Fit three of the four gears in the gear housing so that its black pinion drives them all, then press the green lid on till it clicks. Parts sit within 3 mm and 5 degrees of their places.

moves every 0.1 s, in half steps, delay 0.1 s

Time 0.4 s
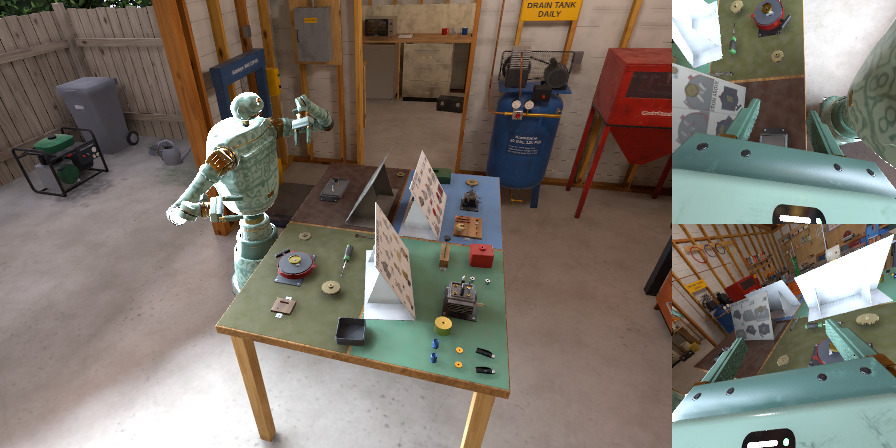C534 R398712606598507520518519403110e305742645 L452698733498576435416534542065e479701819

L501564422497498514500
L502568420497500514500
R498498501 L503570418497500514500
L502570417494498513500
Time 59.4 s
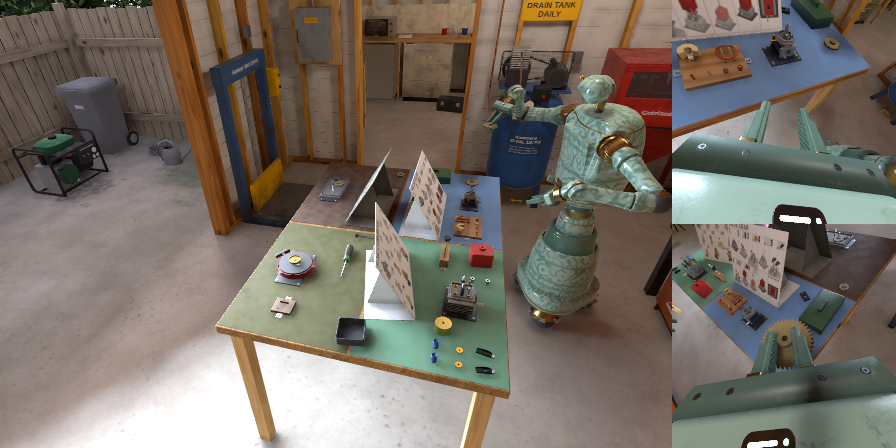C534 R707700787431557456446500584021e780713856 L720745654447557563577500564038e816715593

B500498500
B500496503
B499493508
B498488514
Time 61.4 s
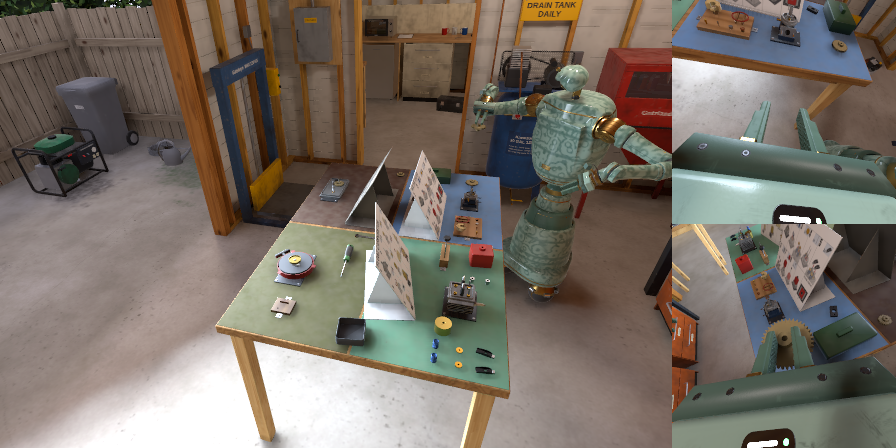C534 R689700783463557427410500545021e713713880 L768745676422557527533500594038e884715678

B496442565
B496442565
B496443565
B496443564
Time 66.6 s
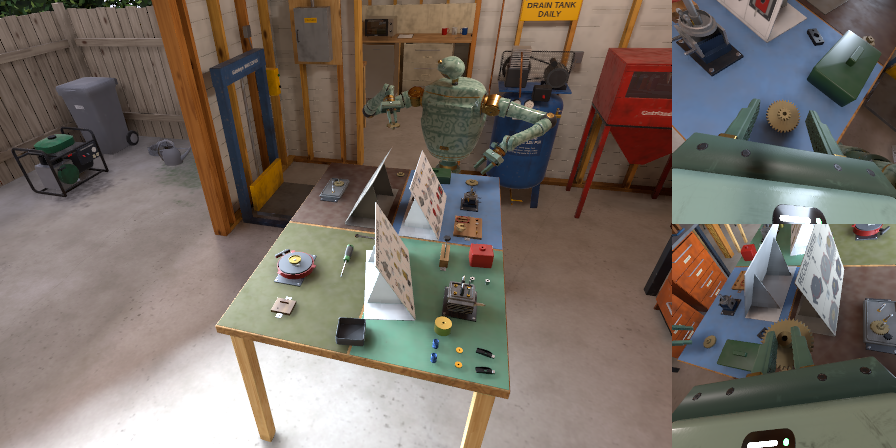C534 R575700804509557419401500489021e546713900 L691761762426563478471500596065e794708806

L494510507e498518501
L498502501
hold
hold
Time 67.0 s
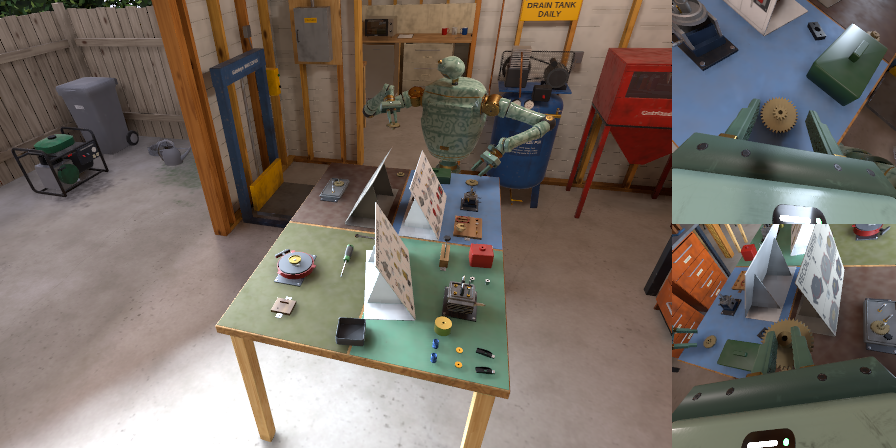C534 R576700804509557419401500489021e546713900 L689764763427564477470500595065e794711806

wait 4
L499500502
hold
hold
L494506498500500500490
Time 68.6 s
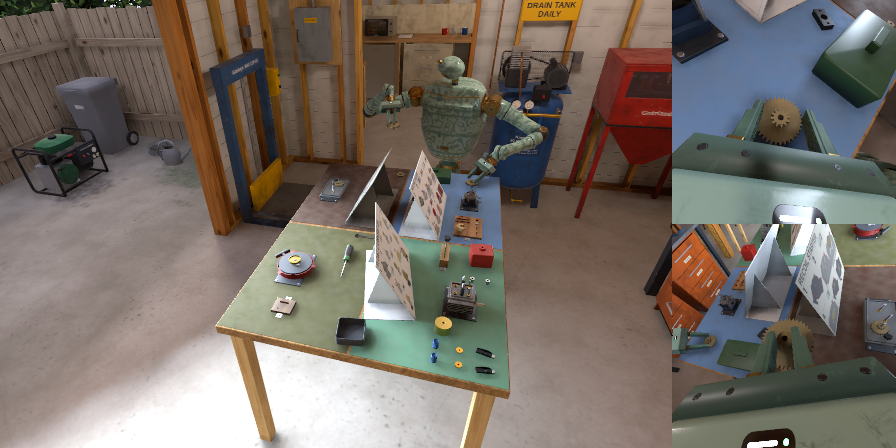C534 R576700804509557419401500489021e546713900 L683775762427564477470500596055e788728807

hold
L500500500
L500500500500500500460
L500500500500500500460
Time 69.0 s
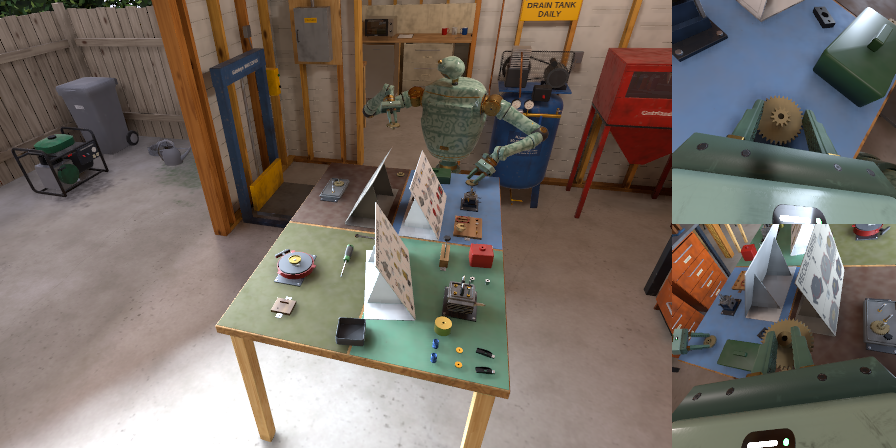C534 R576700804509557419401500489021e546713900 L684776762427564477470500595055e788728807

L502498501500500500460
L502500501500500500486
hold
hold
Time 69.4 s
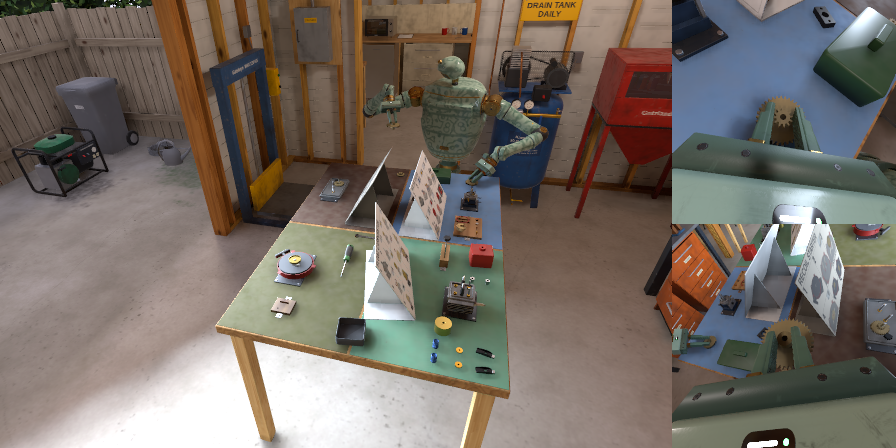C534 R576700804509557419401500489021e546713900 L684776762427564477470500595026e788728807

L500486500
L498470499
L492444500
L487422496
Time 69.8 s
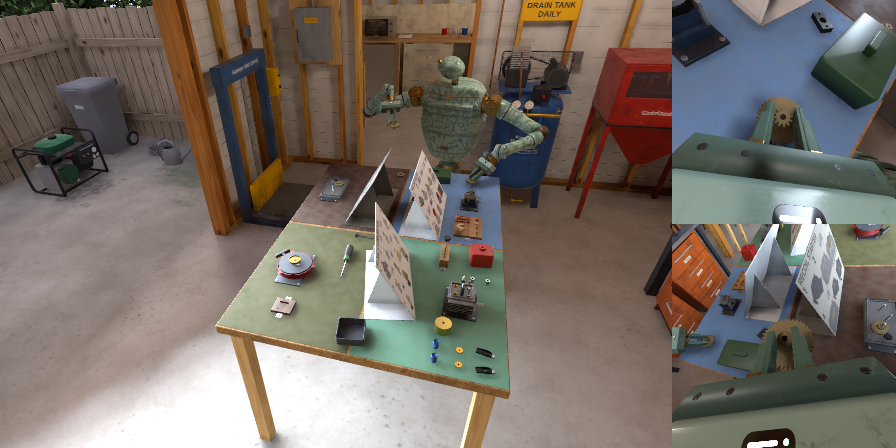C534 R576700804509557419401500489021e546713900 L683769762427564477470500595026e788725806

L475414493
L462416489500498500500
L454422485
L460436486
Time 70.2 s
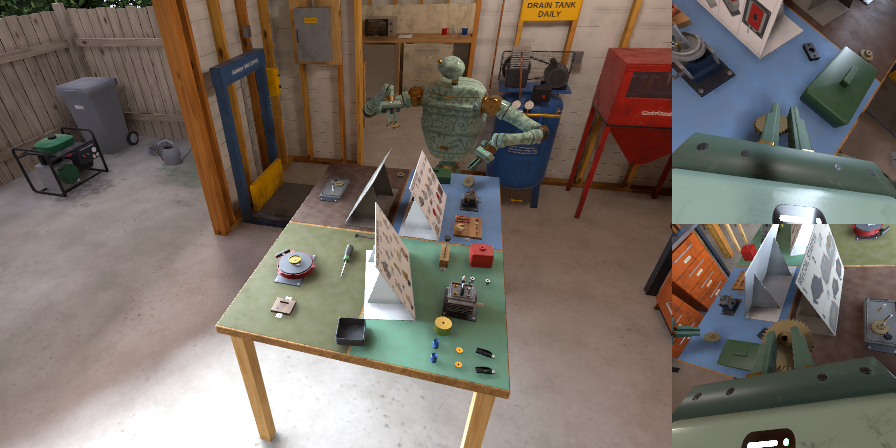C534 R576700804509557419401500489021e546713900 L677753760427564477469500595012e786724801

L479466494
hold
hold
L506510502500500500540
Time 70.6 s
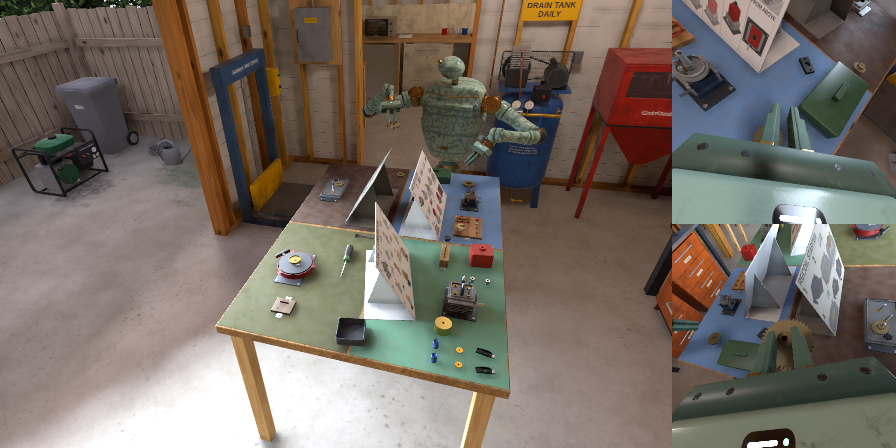C534 R576700804509557419401500489021e546713900 L673747759427564477469500595012e780726795

L514524502500500500540
L526542503500500500540
L536558504500502500518
L536558504
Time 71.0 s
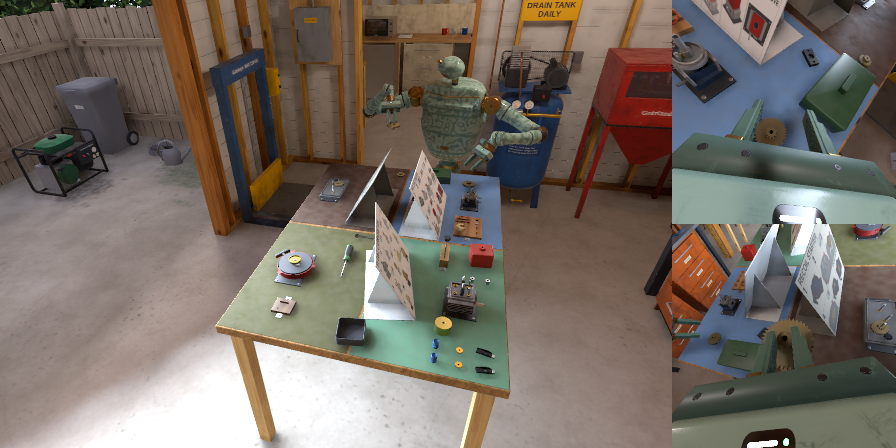C534 R575700804509557419401500489021e546713900 L677754759427565477470500595066e783725798

L530550505
L518532501
L510516501
hold
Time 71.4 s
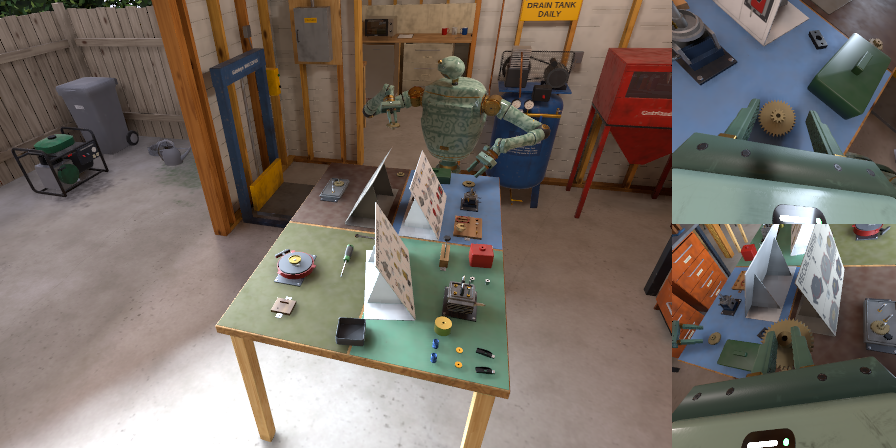C534 R575700804509557419401500489021e546713900 L682763760427564477470500595065e788723803

hold
hold
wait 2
L494508500499508502490
L488516499500518500500
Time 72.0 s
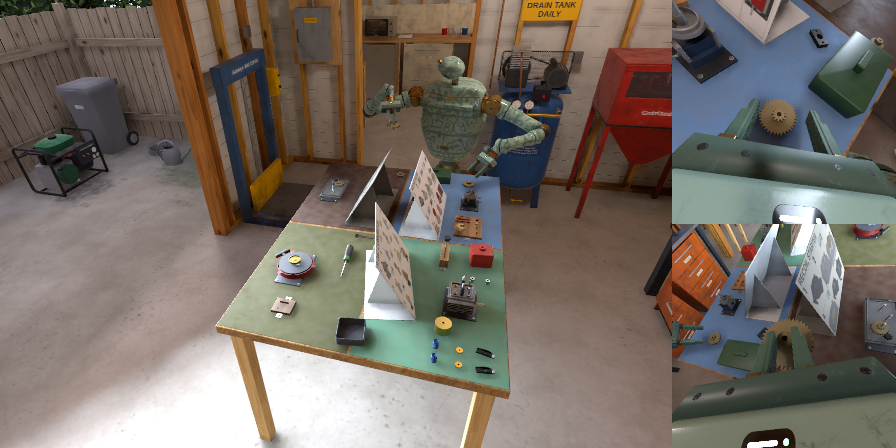C534 R576700804509557419401500489021e546713900 L682764760427564478471500596063e788723804

L485526496500526500500
L485532496500530500500
L488536499500522500500
L492536500500514500500
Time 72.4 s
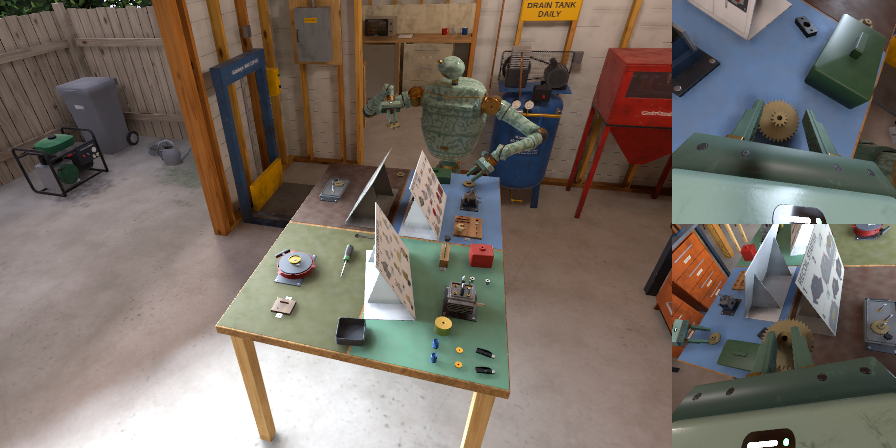C534 R575700804509557419401500489021e546713900 L679770759424564492489500599055e784727801

L498528499
L501514498
L502506501
hold
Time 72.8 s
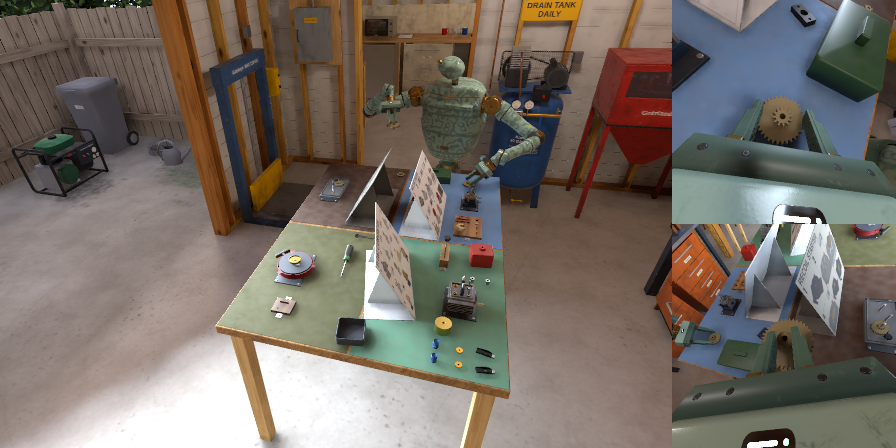C534 R576700804509557419401500489021e546713900 L678775759424564495494500600055e781731800

hold
L499500502500500500460
L499500502500500500460
L500498500500500500474
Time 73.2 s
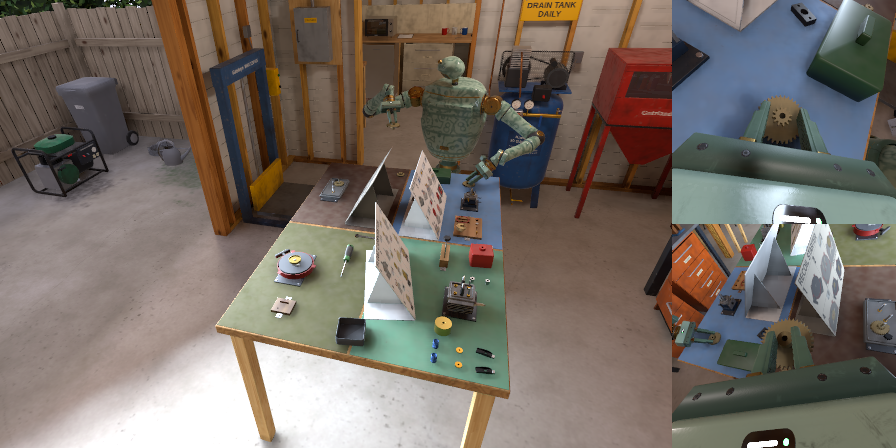C534 R576700804509557419401500489021e546713900 L678775759424564495494500600026e781731800

hold
hold
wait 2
L499488502
L499472502
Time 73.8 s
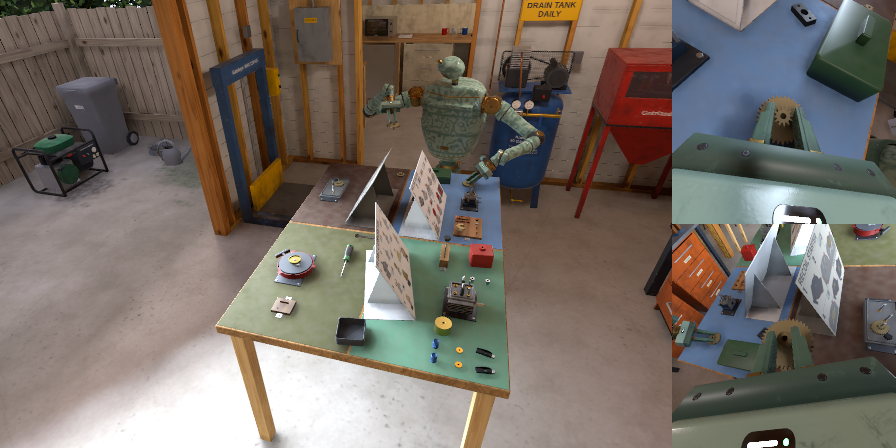C534 R576700804509557419401500489021e546713900 L678775759424565495494500600026e781731800

L498448499500498500500
L494428500500494500500
L485418500500490500500
L477414500499486502500
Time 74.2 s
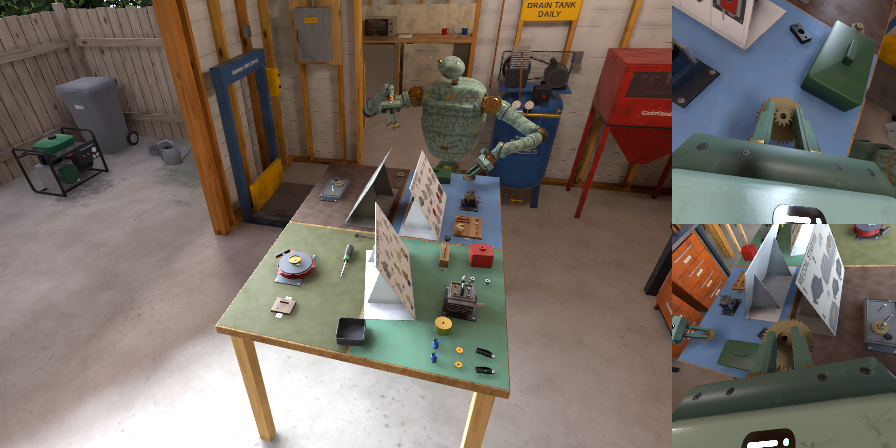C534 R576700804509557419401500489021e546713900 L677763759424565493490500600026e782726798

L473416499499480502500
L473424499500480500500
L479446500500484500500
L487466500499490502500
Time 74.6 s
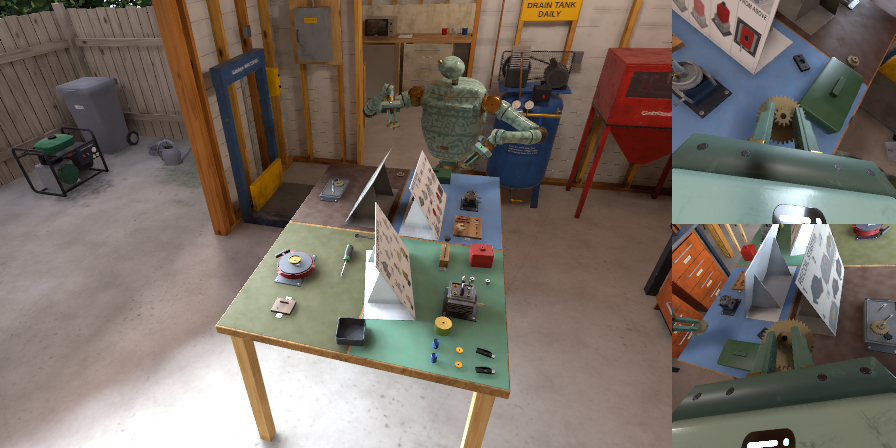C534 R575700804509557419401500489021e546713900 L672746758426564482477500597026e780724794

L494484500
L498494499
hold
hold
B501498498
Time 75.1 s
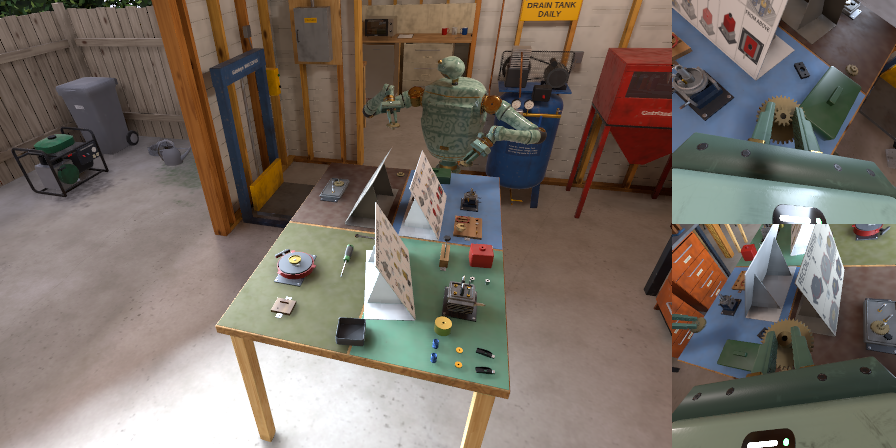C534 R575700804509557419401500489021e546713900 L671743758426564480474500597026e778724793

B503493493
B506485486
B509477478
B511469470
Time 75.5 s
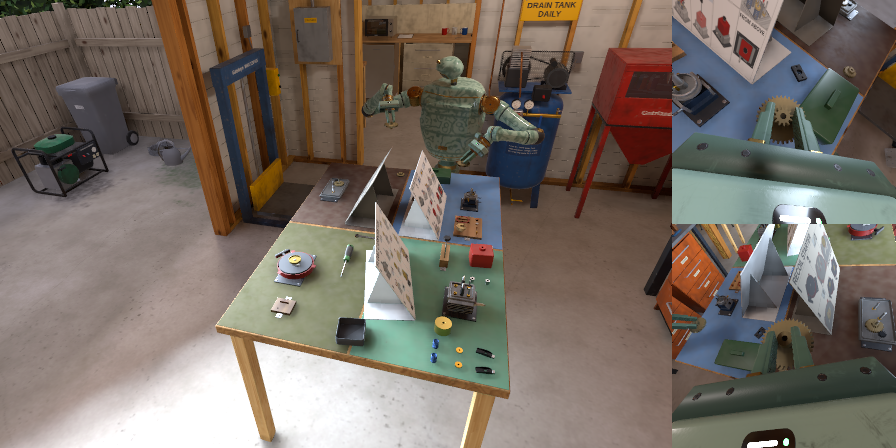C534 R571700806507558418400500491021e543713904 L665743759425564482476500597026e773724791

B514462463
B516455457
B518449451
B520444447
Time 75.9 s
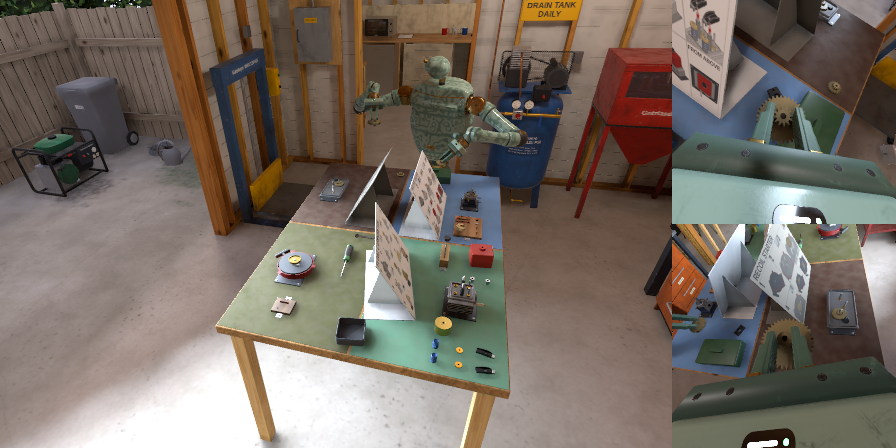C534 R546700822498557418400500502021e529713922 L634743765424564490487500599026e745724785

B521440444
B522437440
B522435438
B522434437
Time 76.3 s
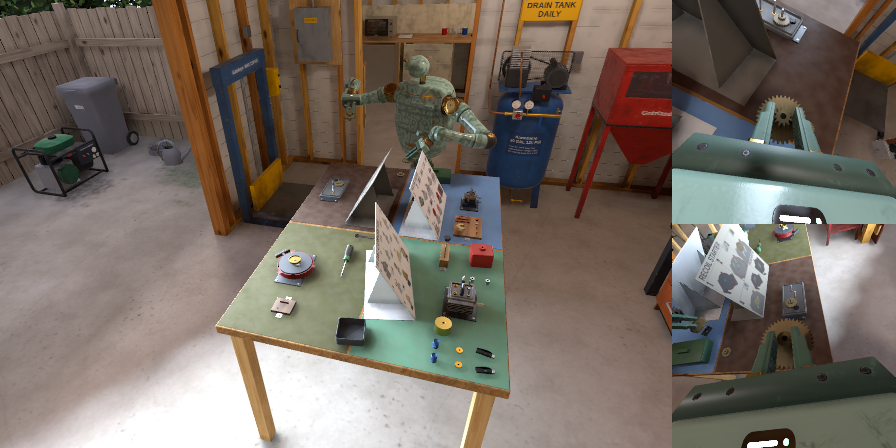C534 R505700857482557420402500522021e506713963 L580743784423564505506500600026e687724782

B522435437
B522435438
B522438442
B521442445
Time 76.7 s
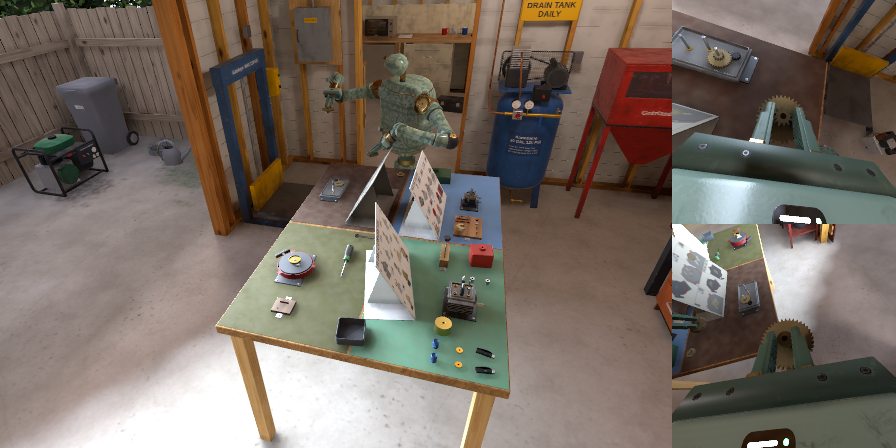C534 R472700898468557425408500540021e494713999 L533743812426564519525500597026e638724790

B519446448
B517451453
B516456458
B514464465
